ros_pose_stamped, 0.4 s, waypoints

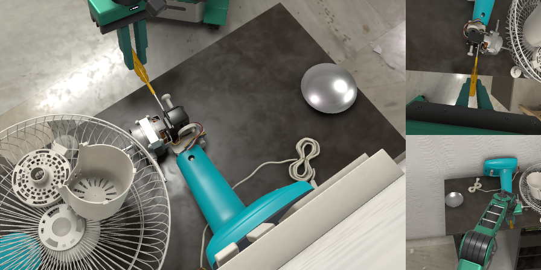R 972 153 90, 23 0 -97, 66 -74 15, 17. Camera 1404 372 901, -34 -6 -94, -17 98 0
pose: {position: {x: 0.9718, y: 0.1529, z: 0.0899}, orientation: {x: 0.926, y: 0.360, z: 0.108, w: 0.042}}
gripper: {position: 0.0171}

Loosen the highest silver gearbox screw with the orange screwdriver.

pose: {position: {x: 0.9750, y: 0.1485, z: 0.0873}, orientation: {x: 0.930, y: 0.298, z: 0.016, w: -0.216}}
gripper: {position: 0.0000}
